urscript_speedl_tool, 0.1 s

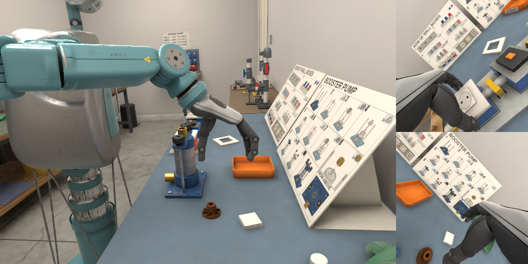R 44 228 521, 0 100 0, 100 0 -3, 89, tips 15 -5 124, 21 99 125, 4 99 125. L -33 306 1213, 1 100 5, -99 0 12, 82, tips 15 2 124, 21 -96 125, 4 -96 125. Base. Camera 382, -2 31 95, 100 7 0

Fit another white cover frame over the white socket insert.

speedl(in_tool([0.000, 0.000, 0.000, 0.00, 0.00, 0.00]), a=5) # right
rq_move(18) # right
set_thumb([0.000, 0.000, 0.000]) # right
set_index([0.000, 0.000, 0.000]) # right
set_middle([0.000, 0.000, 0.000]) # right
speedl(in_tool([0.000, 0.000, 0.000, 0.00, 0.00, 0.00]), a=5) # left
rq_move(16) # left
set_thumb([0.000, 0.016, 0.000]) # left
set_index([0.000, 0.000, 0.000]) # left
set_middle([0.000, 0.000, 0.000]) # left
set_base([0.000, 0.000, 0.00])
